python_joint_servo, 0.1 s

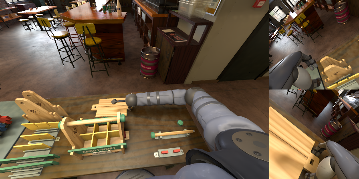R joints 57 37 -86 100 23 -76 90, 551 -155 32, 0 0 -100, 96 -28 0, 58, tips 16 10 125, 23 83 125, 6 82 126, -10 42 56, -22 42 51. L joints 80 65 -55 86 81 -79 3, 594 412 365, 0 0 -100, -97 25 0, 30, tips 15 -25 124, 24 -70 125, 7 -69 125, -10 -40 66, -22 -39 60. Torso joints 765. Base. Camera 125 -29 658, 65 -26 -72, -37 -93 0
right.servo_j([0.996, 0.642, -1.505, 1.743, 0.403, -1.330, 1.568])
right.gripper.move(0.058)
right.move_thumb(0.016, 0.010, 0.125)
right.move_index(0.023, 0.083, 0.125)
right.move_middle(0.006, 0.082, 0.126)
right.move_ring(-0.010, 0.042, 0.056)
right.move_little(-0.022, 0.042, 0.051)
left.servo_j([1.393, 1.137, -0.954, 1.492, 1.416, -1.372, 0.050])
left.gripper.move(0.030)
left.move_thumb(0.015, -0.025, 0.124)
left.move_index(0.024, -0.070, 0.125)
left.move_middle(0.007, -0.069, 0.125)
left.move_ring(-0.010, -0.040, 0.066)
left.move_little(-0.022, -0.039, 0.060)
torso.move(0.765)
base.move(0.000, 0.000, 0.000)

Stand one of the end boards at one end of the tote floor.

right.gripper.move(0.067)
right.move_thumb(0.015, 0.006, 0.125)
right.move_index(0.023, 0.088, 0.125)
right.move_middle(0.006, 0.088, 0.126)
right.move_ring(-0.010, 0.040, 0.063)
right.move_little(-0.022, 0.041, 0.055)
left.move_index(0.024, -0.069, 0.125)
left.move_ring(-0.010, -0.040, 0.065)
left.move_little(-0.021, -0.039, 0.060)
